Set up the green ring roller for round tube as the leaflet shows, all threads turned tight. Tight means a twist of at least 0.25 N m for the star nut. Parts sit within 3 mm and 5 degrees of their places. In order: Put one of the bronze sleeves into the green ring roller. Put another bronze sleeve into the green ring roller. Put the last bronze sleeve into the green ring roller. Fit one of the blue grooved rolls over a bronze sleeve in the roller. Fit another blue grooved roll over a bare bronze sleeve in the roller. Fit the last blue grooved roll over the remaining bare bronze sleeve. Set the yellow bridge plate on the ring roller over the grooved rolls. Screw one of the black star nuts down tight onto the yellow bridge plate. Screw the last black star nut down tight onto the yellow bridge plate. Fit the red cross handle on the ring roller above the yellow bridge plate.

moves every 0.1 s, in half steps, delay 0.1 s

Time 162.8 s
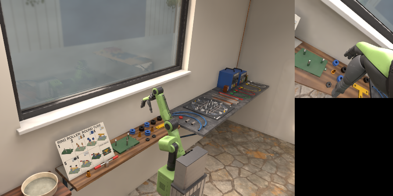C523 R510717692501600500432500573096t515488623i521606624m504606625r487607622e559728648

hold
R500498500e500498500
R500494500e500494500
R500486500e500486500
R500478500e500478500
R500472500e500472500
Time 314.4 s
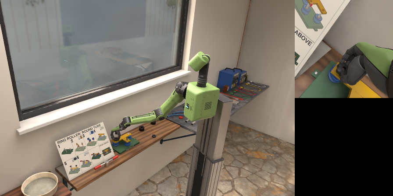C523 R447788683498600494417502556030t507526623i525570625m506571624r490541557e540727690

hold
hold
R503498501496514500500t516529489i496484495m499486495r500501500
R503498501489524501500
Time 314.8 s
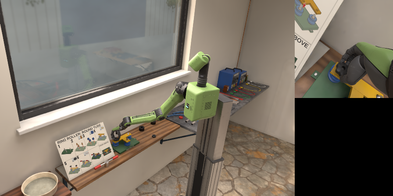C523 R447788683497600493418502558029t508526623i525570625m506570624r490542556e540727690

R503498501487530502500
R503498501489528501500t517529489i496483495m500487496
R500498500493518499500
hold
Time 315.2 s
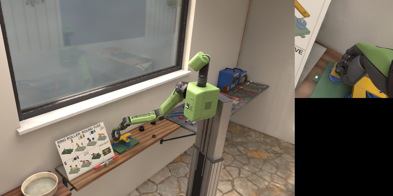C523 R447788683494599486429506570029t508526623i525571625m505569624r490543556e540727689

Rt518530489i496482495m500488496
hold
Rt512522493i497486496m500493497
R495496494498502501500t504508498i499495499m500498499
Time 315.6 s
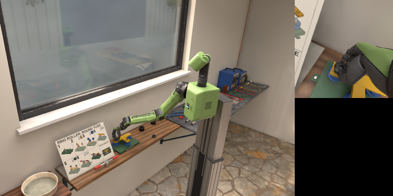C523 R448788684495599486431507572028t512526623i524571625m506567624r490543556e540726689

Rt499499500i500501500m500501500
Rt500498500i501502500m500502500
Rt501497500i500503500m500503500
Rt501497500i500504500m500504500
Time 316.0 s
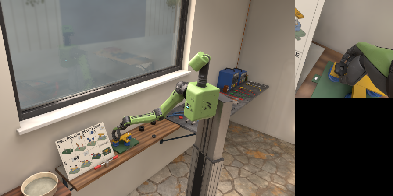C523 R448788684494599485432507573033t510523623i524574625m506570624r490543556e539726689

Rt503493501i500505500m500507501r500498504
Rt504494501i500502500m501507501r500497506
Rt503496501i500499500m501504501r500497507
Rt502499500m501500500r500499506
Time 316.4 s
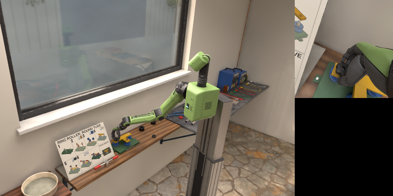C523 R447788683494599485432507573045t513517624i524578625m506577625r490541560e539726689

R502500499502498499500t501501500m500499500
R501500497505486497500
R499500494512472496500r500500501
R499500494514466497500r500500501
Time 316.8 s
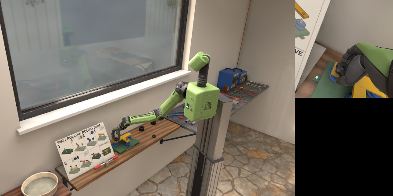C523 R447788683496599488428506569044t515517624i524576625m506577625r490540565e539726689

R499500494516464496500
R500500496516466496500
R500500496516466496500
R498500496517466498500
